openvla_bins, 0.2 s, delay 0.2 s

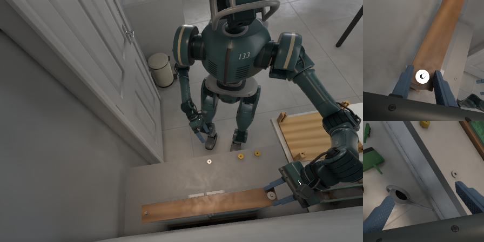R 141 87 1115, 52 82 24, -32 45 -83, 110. L 280 228 569, -49 59 64, -33 -81 49, 36. Base. Camera 1076, -16 -47 -87

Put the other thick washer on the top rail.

128 128 128 128 128 128 255 141 111 125 130 132 139 83 128 128 128
